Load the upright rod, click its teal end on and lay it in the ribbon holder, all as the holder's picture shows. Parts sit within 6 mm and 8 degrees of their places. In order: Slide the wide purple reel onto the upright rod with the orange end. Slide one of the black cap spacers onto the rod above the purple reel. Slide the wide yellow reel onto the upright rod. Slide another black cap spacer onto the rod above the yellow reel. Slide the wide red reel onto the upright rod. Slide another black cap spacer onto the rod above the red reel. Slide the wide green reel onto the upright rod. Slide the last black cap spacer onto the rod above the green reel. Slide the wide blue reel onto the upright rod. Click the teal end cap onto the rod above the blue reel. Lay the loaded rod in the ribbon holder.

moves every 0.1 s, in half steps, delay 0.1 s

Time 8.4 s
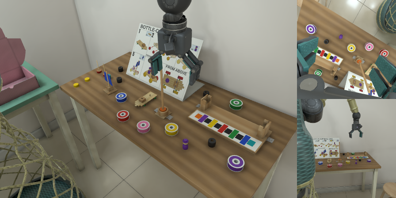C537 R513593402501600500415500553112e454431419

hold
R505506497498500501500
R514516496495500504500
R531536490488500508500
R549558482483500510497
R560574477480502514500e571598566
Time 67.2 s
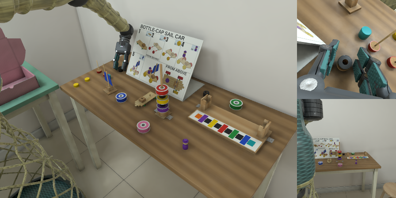C537 R445669560479570432404500529043e418553514

R500498500500500500482
hold
hold
hold
R500500500
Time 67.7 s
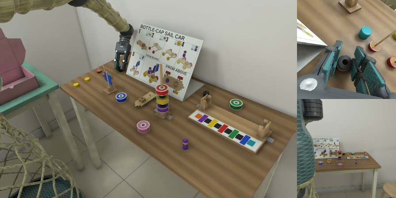C537 R445669560479570432404500529029e418553515

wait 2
R500486500500500500490
R500468500
R503442492
R507422481
R514412465
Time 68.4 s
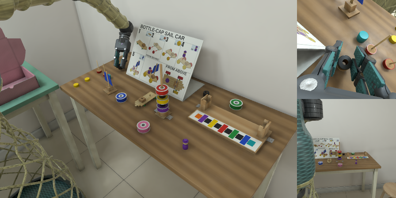C537 R445662559479570432404500529029e418544516

R523416445500500500500
R531424433
R534432427
R537440423e505410482
R540444420
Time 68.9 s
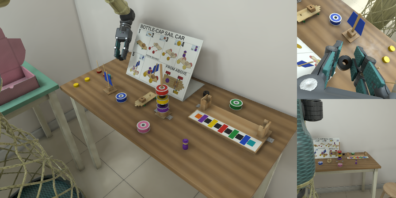C537 R452641544480571433404500529029e420512514

R543448418
R548450418
R551454419
R553458420
R556460421
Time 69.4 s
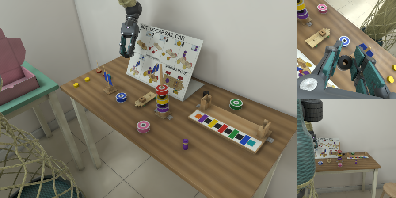C537 R464627522479571433404500529029e424492507

R559462422
R560464421
R559464422
R558464420
R559464422
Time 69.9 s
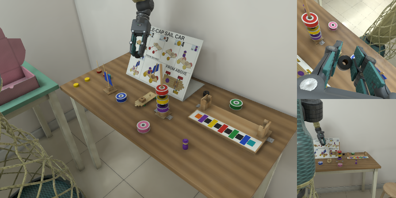C537 R479617500479571433404499529029e433480498

R559464422
R559464422e525472468
R557466423
R558466425
R552470432
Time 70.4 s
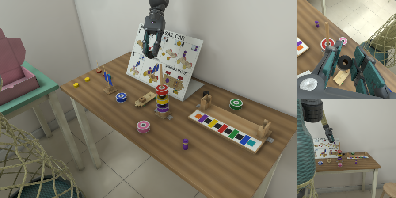C537 R496607478479571433404499529029e442471488

R545476444
R530484464
R519488478
R507494490
R501498497
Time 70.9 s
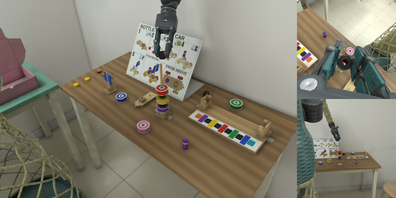C537 R506602464479571432404500529029e447467480

hold
hold
R496498491500500500506
R493498479
R490500469
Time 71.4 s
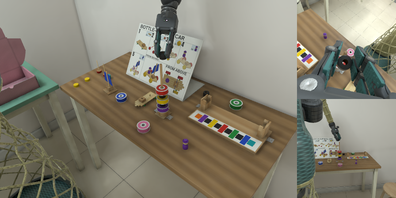C537 R506602462479571432404500529029e447467480

R488500466
R491502471
R493502481
R498504490
R498506496
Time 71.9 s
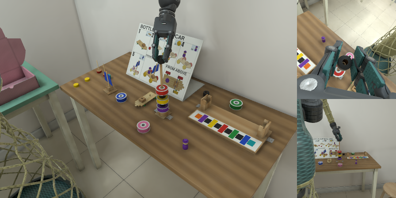C537 R504602455479571432404500529029e448464478

R497508499
R497510499
R500512500
R500516500
R498528501
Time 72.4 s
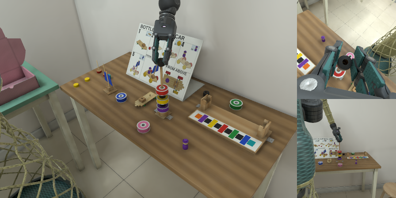C537 R504605455479570432404500529029e449466479

R498542501
R500564500
R500580500
R500580500
R497572499
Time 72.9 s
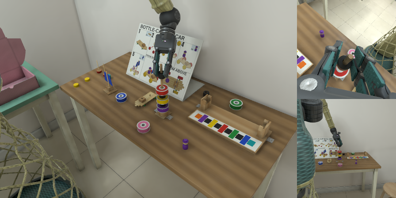C537 R504622455479570432404500529029e453477482

R497550499
R497530499501500497516
R498512501
hold
hold
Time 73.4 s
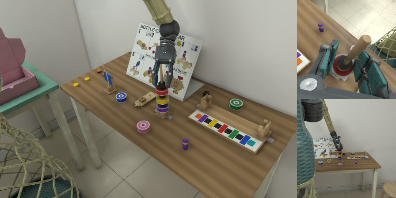C537 R504632455480570432404501529046e456487485

hold
hold
R502488510
R507476523502502499500
R515460542504504500500
R527450558508508498500
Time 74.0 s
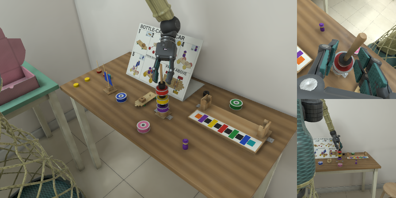C537 R505628458479571433405500530045e456485484

R553462561515512495500
R576488555521512493500
R592514541523510492500
R597532528521508493500
R598544516522508490500
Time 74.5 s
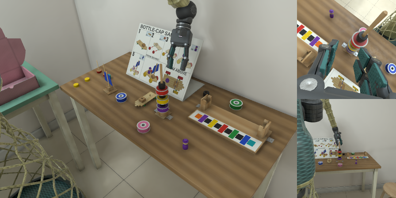C537 R524624472478582447408500539045e463483476

R597548505524508489509
R596550493524506489500
R593554486523506487519
R593558481523506487500
R592558479525506486512
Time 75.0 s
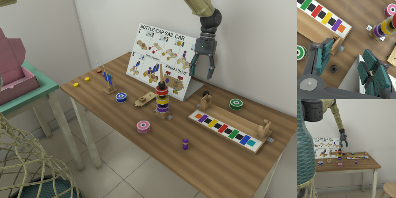C537 R550637472483593466411500545066e479497464

R591556477525506486500
R591556477523506487504
R591558477523506487500
R589556478524506485500
R578550479522506485500
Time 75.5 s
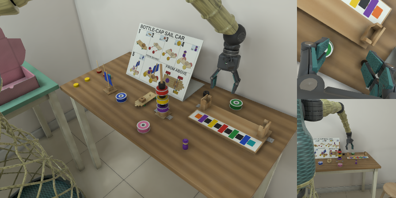C537 R576653466492599487413499550081e492516447

R566542480518504487500
R547530487513504490500
R527518492508502494500
R512508497505500496500
hold
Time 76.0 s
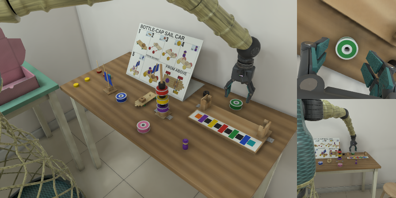C537 R590661462499600499415500553081e498531436

hold
hold
hold
hold
R497512499
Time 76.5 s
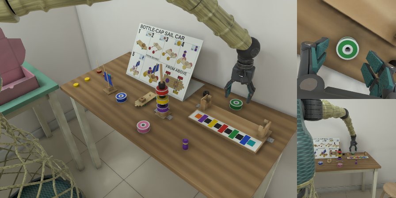C537 R590661462500600500415500553081e498531435

R495524498500500500493
R496536500
R496540500500500500490
R496534500
R497522499
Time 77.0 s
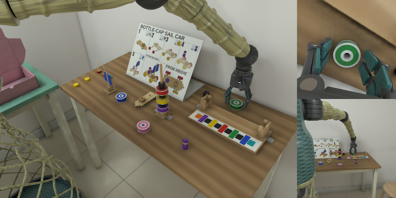C537 R589670462500600500415500553070e497538436

R498508501
hold
hold
R497498499500500500482
hold
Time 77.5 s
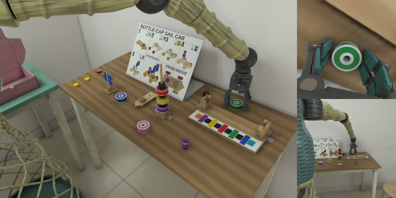C537 R589672462500600500415500553070e497541436

R500498500
hold
R498498501
hold
R498498501500500500497
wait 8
R497496499
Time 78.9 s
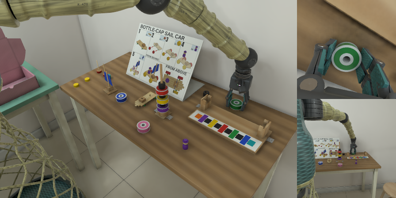C537 R589672462500600500415500553054e497542436

hold
R498496501
hold
hold
R498484501500500500490
R496468500500500500490
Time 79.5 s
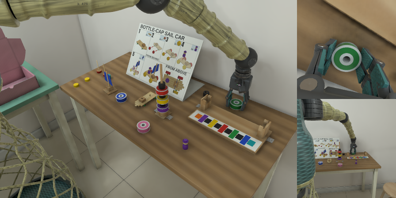C537 R589672462500600500415500553054e497541436

R484446503500496500490
R468432506498492501500
R452420511498490501500e488388517
R439418515496488502500e482384517
R432418516496486502500e479388512
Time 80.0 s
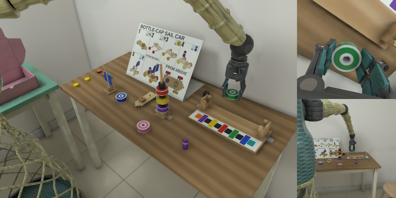C537 R583658463500600500412500548053e497520437

R428420516496486502500
R426424512496486502500
R426428512497484504500
R424434511497484504500
R420436509498486501500
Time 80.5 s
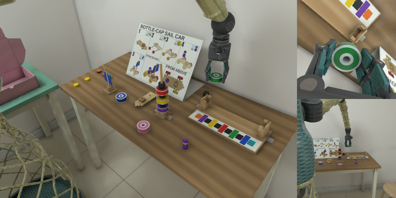C537 R562635468499600498406500535053e489490439

R414440509498486501500
R411442508501486502500
R411446508501484502500
R410448506501484502500
R409450505500484500500
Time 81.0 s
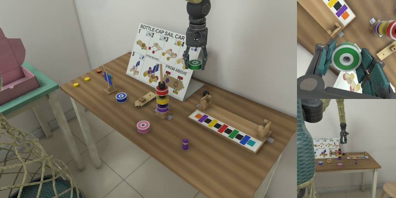C537 R538620470500600498402500521053e478466439

R408450501500486500500
R407452495501486502500
R408458488501486502500
R420468480501488502500
R433476480501490502500
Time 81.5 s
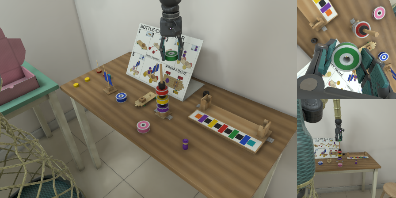C537 R513608469501600500400501508053e464447436

R454486486
R472494491498496501500
R487498495
R496498500500500500500
hold
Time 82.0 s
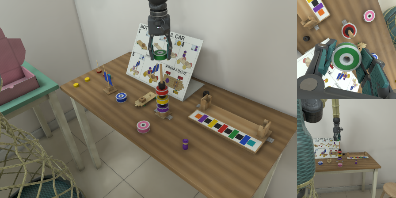C537 R504605466500600500400500503053e459441434

hold
R499500489500500500507
R498500477
R500500467
R500500462
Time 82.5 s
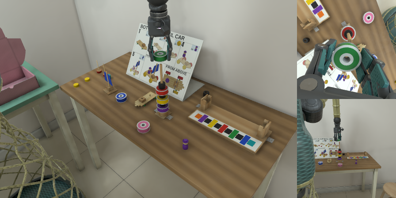C537 R504605462500600500400500504054e459440432

R499504470
R497506479
R498504492
R499504498
R499508498
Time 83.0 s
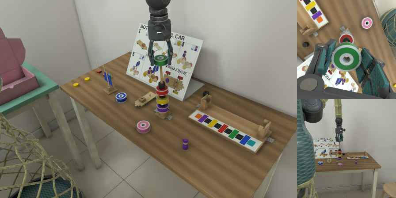C537 R504606456500600500400500503054e461440428

R499510498
R498512501
R498512501
R498508501
hold
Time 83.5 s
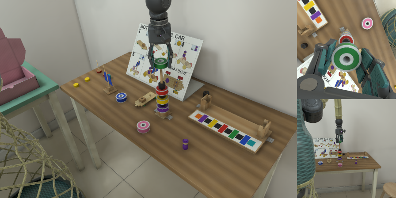C537 R504610456500600500400500504054e462442430

hold
hold
R500518500
R500542500
R500568500
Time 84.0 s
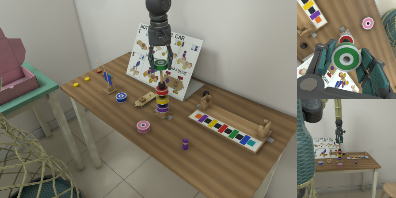C537 R504612456500600500400500503054e464443430

R498582501
R498568501
R498540501502500499517
R497516499
hold
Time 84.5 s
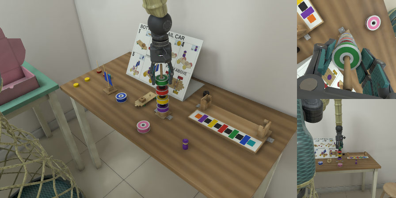C537 R504629456500600500400500504063e472457436

hold
hold
hold
hold
R498490510
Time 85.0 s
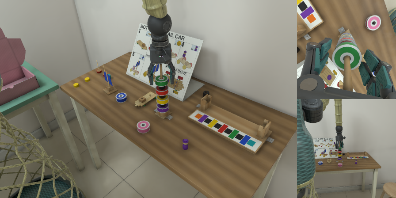C537 R504629456500600500400500504071e473457436

R499480521
R502466537
R509458549500498500500
R533466557500492500500
R561484560501490502494e510518507
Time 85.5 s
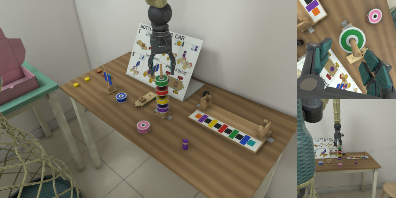C537 R506621465500600500400500502071e469453438

R579510547501488502500
R588530532502486499488
R588544519502488499500
R583554508502488499496
R579560499502488499500
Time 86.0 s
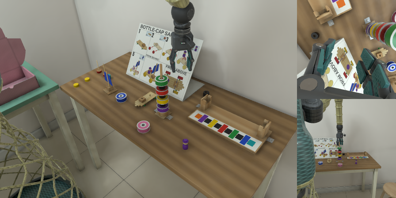C537 R528627475499600500400499490055e477465438

R576564498504490498500
R575568500504492498500
R572570504501492497500
R568572517499492498500
R557570528499494498500
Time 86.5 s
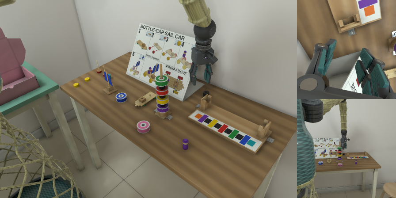C537 R550646475499600501402499481054e490489435

R543564535501494497500
R527554538
R513538532501498497500
R503522521
R499508512
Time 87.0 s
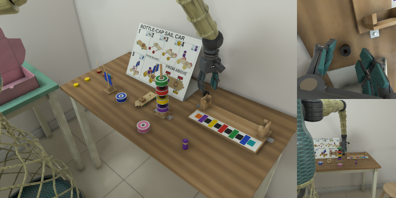C537 R559660484499600500403499477054e494511441

R499500503
hold
R500498500500500500500
hold
hold
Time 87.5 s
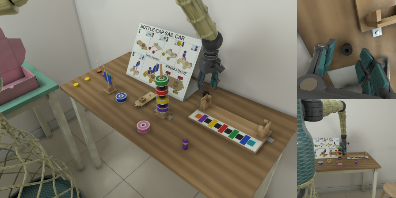C537 R559661485500600500403500477054e494512442

R497510499
R497524499500500500493
R496540502
R497548504500500500490
R498538501
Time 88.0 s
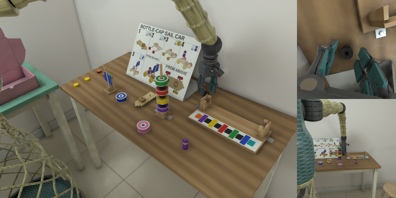C537 R559668485500600500403500477044e494517443

R497522499
R498506501
hold
R498498501
R499500498500500500482
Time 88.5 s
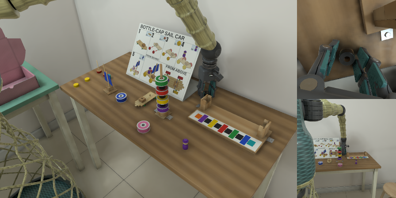C537 R559672485500600500403500477043e494522444

hold
R498498501
hold
hold
hold
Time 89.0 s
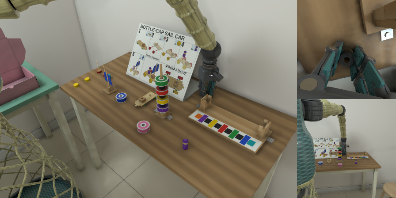C537 R559672485500600500403500477027e494522444

R500484500500500500490
R499466498500502500490
R498442490502512499490
R493424481504522500500
R486412474505530502500
